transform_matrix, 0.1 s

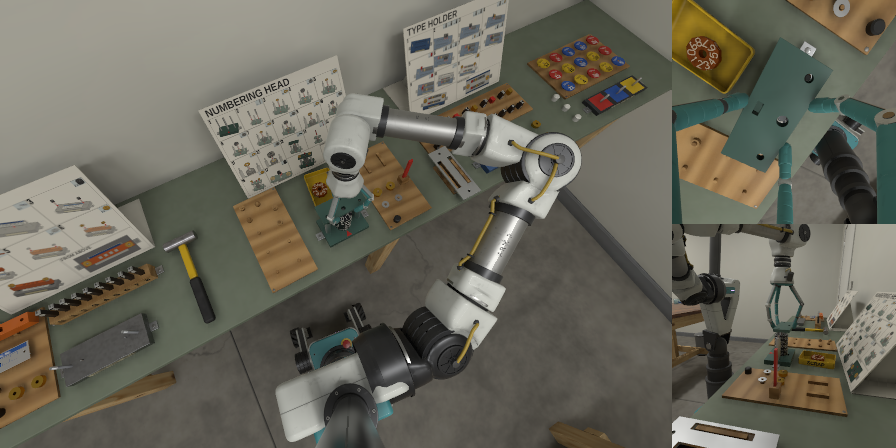R 441 -160 135, 0 0 -100, -99 -14 0, 65, tips 0 -48 199, 31 18 199, -28 18 199. Camera 144 -27 867, 34 -12 -93, -35 -94 0
matrix: 0.140 -0.990 -0.001 0.441 -0.990 -0.140 -0.002 -0.160 0.002 0.001 -1.000 0.135; gripper: 0.065; thumb: 0.000 -0.048 0.199; index: 0.031 0.018 0.199; middle: -0.028 0.018 0.199

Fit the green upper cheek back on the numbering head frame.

matrix: 0.140 -0.990 0.001 0.441 -0.990 -0.140 -0.002 -0.160 0.002 0.000 -1.000 0.125; gripper: 0.050; thumb: 0.000 -0.035 0.197; index: 0.031 0.010 0.198; middle: -0.027 0.008 0.198
